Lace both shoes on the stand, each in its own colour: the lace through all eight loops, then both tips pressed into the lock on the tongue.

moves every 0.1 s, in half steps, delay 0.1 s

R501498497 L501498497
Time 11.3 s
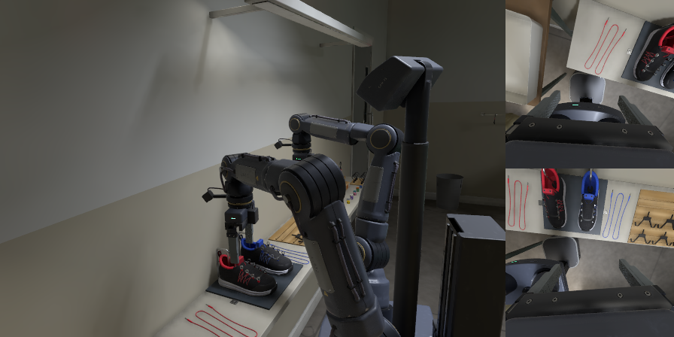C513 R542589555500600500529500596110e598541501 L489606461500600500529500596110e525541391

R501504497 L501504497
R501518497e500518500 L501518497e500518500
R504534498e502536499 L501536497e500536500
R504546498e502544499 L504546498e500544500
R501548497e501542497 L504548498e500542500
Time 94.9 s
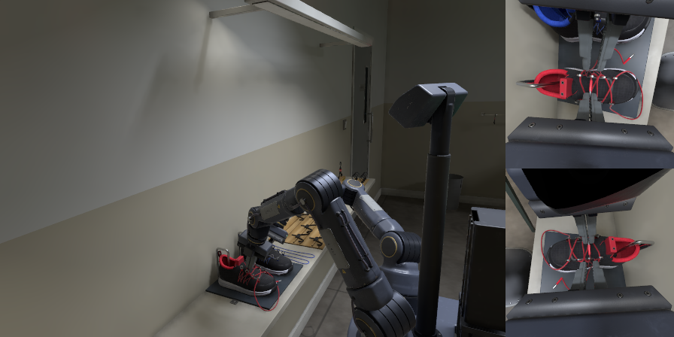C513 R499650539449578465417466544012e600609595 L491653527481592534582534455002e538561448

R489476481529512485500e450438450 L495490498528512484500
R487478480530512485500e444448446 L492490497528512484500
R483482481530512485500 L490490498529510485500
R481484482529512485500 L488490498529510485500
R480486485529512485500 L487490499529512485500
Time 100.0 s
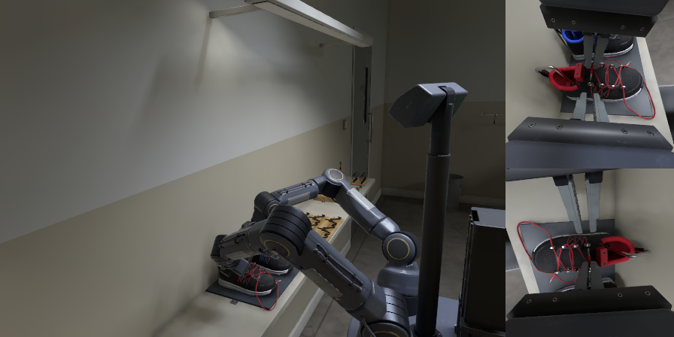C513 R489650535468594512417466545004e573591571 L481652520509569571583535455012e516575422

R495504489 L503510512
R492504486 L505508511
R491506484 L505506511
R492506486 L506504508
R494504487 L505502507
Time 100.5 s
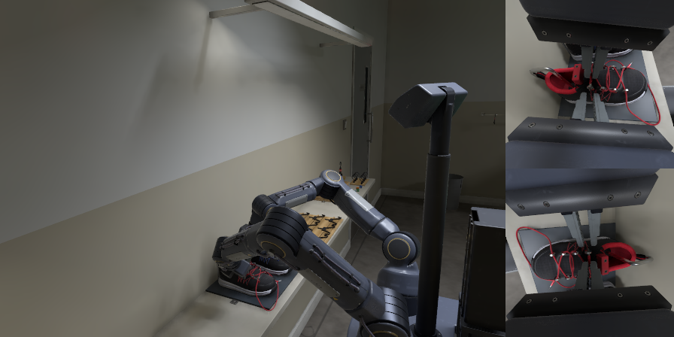C513 R487652532468594512417466545004e570592569 L481655523510569571583535455012e514576424

R499500492
L503498501
hold
L502498499500500500488
hold
hold
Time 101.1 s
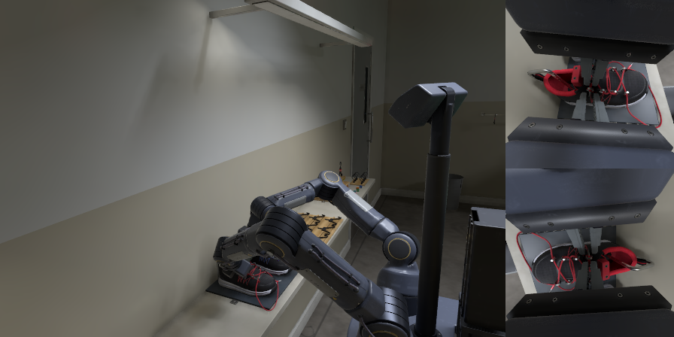C513 R486653530468594512417466545004e569592568 L482656524510569571583534455012e514576425

hold
hold
hold
R502498499500500500510
R502498499500500500508
L502498499
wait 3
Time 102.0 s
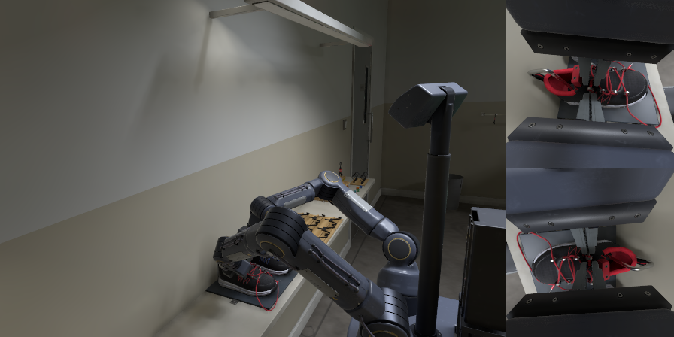C513 R486653530468594512417466545013e569592568 L482656524510569571583534455002e514576425

R502496499 L498500496
R503490497 L493502490
R506480493 L489506481
R509472492 L485508476
R509468492496500502500 L488506477494498502500
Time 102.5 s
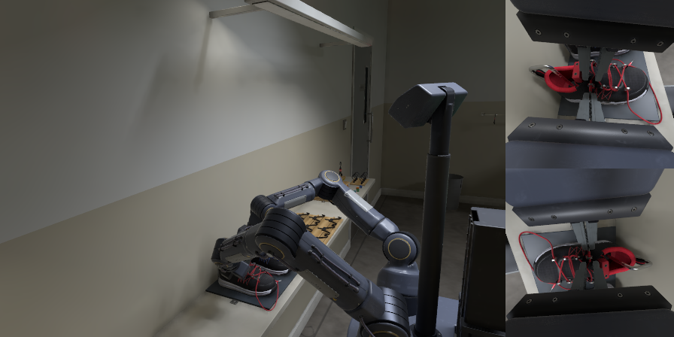C513 R486651530468594512417466545012e569591568 L480656522510569571583534455002e513577424

R509470492487498501500 L495498485482492508500
R509474496481496502500e517510525 L500490489473488514500
R511474500477496503500 L502488488471486515500
R508474499477498503500 L498488481471486513500
R507472497479498502500 L497484477470484515500
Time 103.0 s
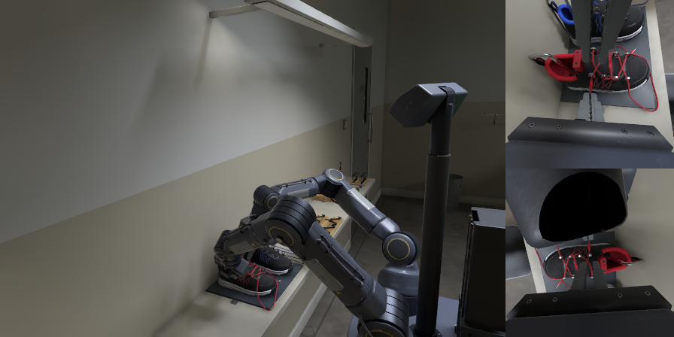C513 R488644528466594500417470547012e574591571 L478656518499580559583534456002e521570429

R507474497479496502500 L495480474471484515500
R508474499479496502500 L496478471471486515500
R506472498479496502500 L497472468471486515500
R506470498479496502500 L499466468471486513500
R506472499478496501500 L500460465471486513500
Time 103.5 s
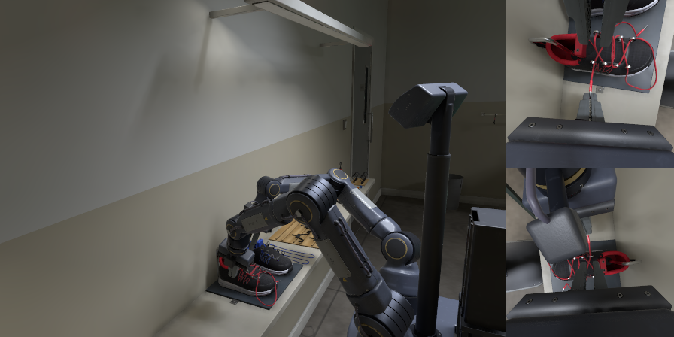C513 R490636528464591480416478549012e579593577 L477651511480592534585534459002e533562436

R504472500478496501500 L502454464471486515500
R504470498479496502500e505522517 L505450465471486515500
R504470500479498502500e505524517 L506442465471484515500
R504470500479498502500 L507438460475486513500
R503464501477496501500 L504436453480490509500
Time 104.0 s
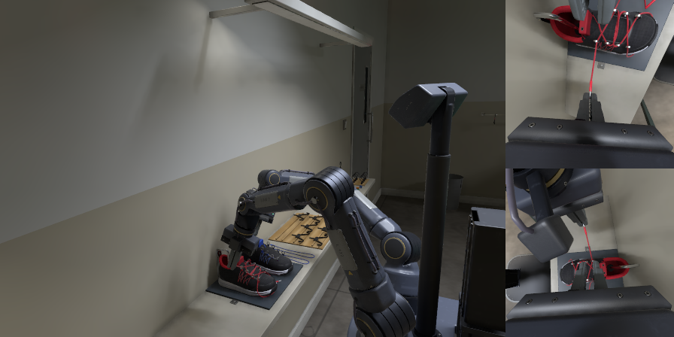C513 R491629528464585461415487550012e581598582 L477638501465594505586534461002e544558440

R503462501475494502500 L498436440489494505500
R502460504473494503500 L491434430494498502500
R503462501475496502500 L489438429
R501468502479498502500 L490448437
R501476502484498503500 L493458449
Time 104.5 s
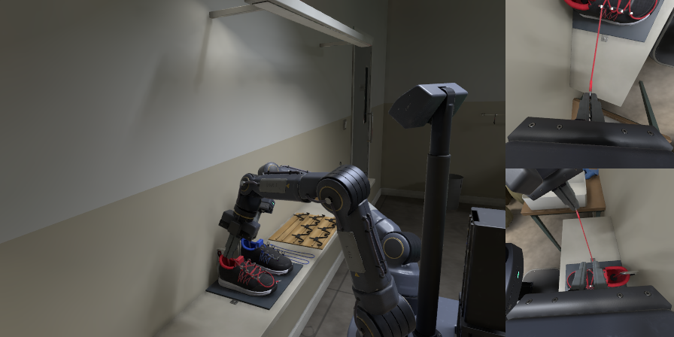C513 R491619529464573441413496549012e582603585 L475621485461592495586534462002e549555429

R500484500489498500500 L496472467
R500492500496498500503 L499488487503500497500
R500498496498500501500 L502500504509502492500
R499502494 L505508517516506487500
R499504492 L508512529523508483500
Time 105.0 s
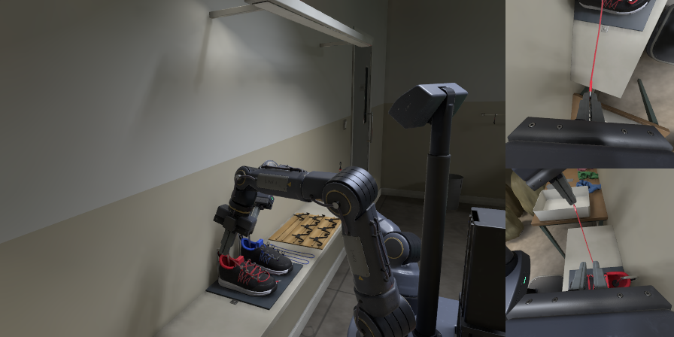C513 R491615529464567435412500548012e582605586 L474615478464593497587533463002e550555424

R498506490 L511516535528508479500
R497508488 L511516535529508477500
R497506488 L511516535529508477500
R497506488 L511516535530508478500
R498506490 L509516535530508478500
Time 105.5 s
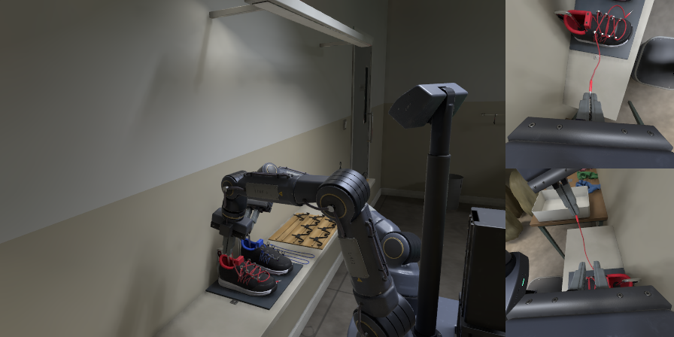C513 R490617527464567435412500548015e581606585 L476619487483596522590524463002e546556424

R498506490 L511516535530508478500e475508513
R496506491 L511516536529508477500
R496506491 L511516536529508477500
R498506490 L511516536528508479500
R498506490 L513516536530508478500
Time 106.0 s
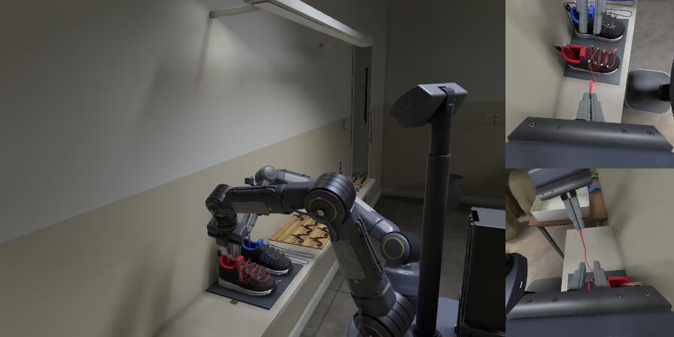C513 R488619525464567435412500548015e580606585 L479624497506588548591515462002e540559426

R498506490e488510498 L513516536529508477500
R498506490 L511516536527508477500
R498506490 L511514536528508479500
R498506490 L513514536530508478500
R495506489 L513514536529508477500
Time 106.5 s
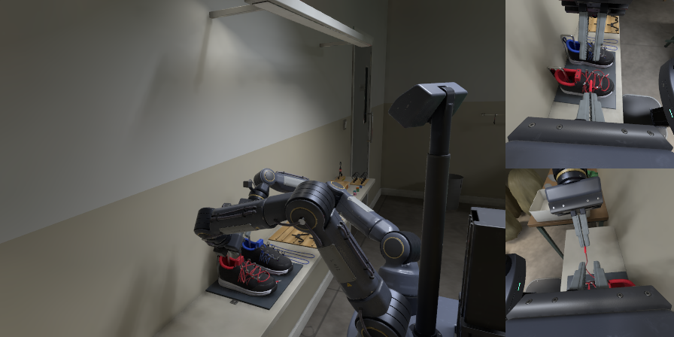C513 R487621522464567435412500548015e578608585 L481629508527568568590507458002e529564428

R496506491 L511514536527508477500
R499504492 L509512531524506481500
R499502494 L507508521517504488500
L507502510508502494500
hold
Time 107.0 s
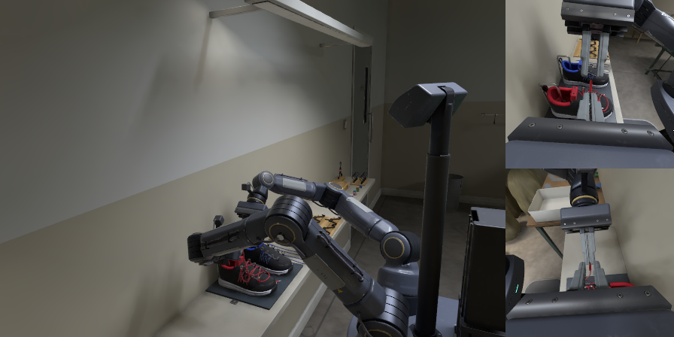C513 R485623520464567435412500548015e576608584 L484632517542545579588500453002e518572430

L504500498502500499500
L502500499
L502498499
hold
hold
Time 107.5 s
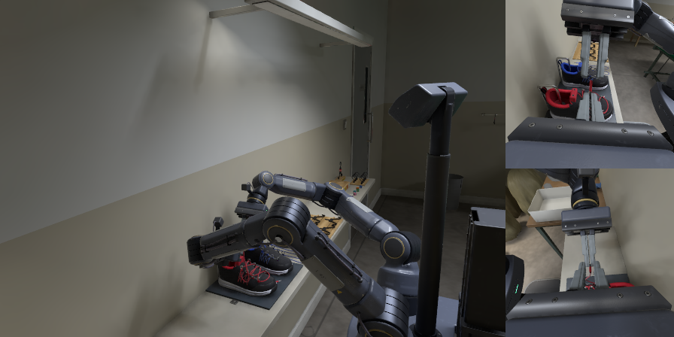C513 R485623520464567435412500548015e576608584 L484633517543543580588500452002e517573430

hold
hold
hold
R504502498
R502516495
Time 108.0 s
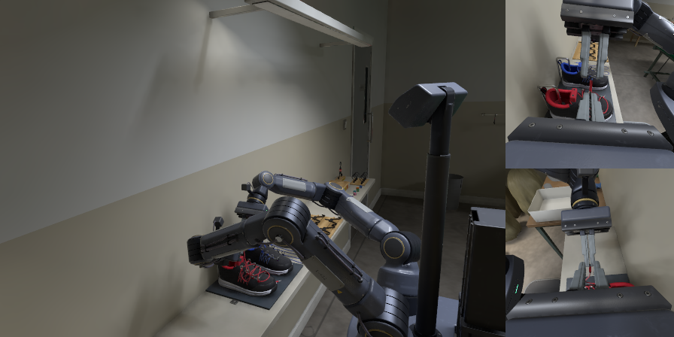C513 R485623520464567435412500548015e576608584 L484632517543543579588500452002e517573430

R499528494
R501526497
R503514501
R503506501
hold
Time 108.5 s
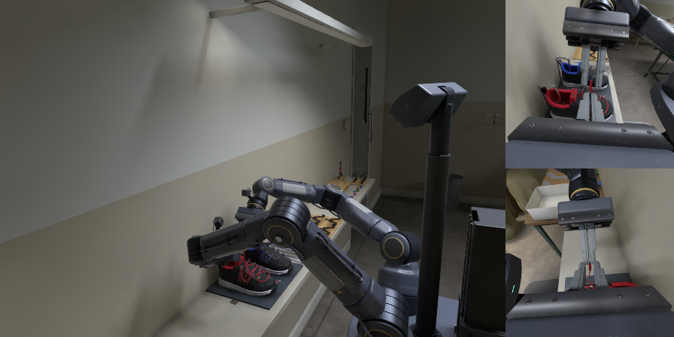C513 R485628519464567435412500548015e577610585 L484632517543543579588500452002e517573430

hold
R504498500500500500485
hold
R502498499
hold
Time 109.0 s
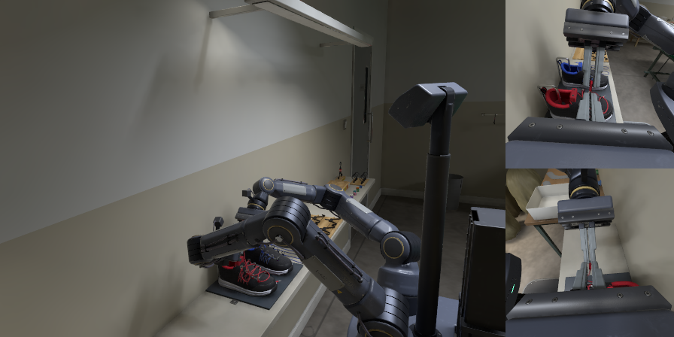C513 R486628520464567435412500548005e577610585 L484632517543543579588500452002e517573430

hold
hold
L502500499500500500510
hold
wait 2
L501498497
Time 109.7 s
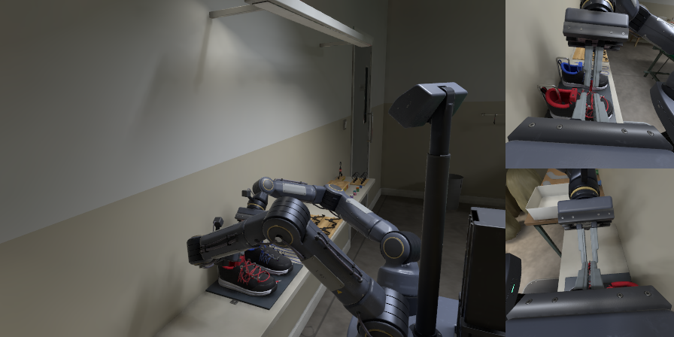C513 R485629519464567435412500548004e577610585 L484633517543543579588500452012e517573430

L496496486
R503500501 L489494474498500501518
R504502509 L484500468498500505500
R506504519503504497500 L484504468495500509500
R504504520509512490500 L487506475495500509500
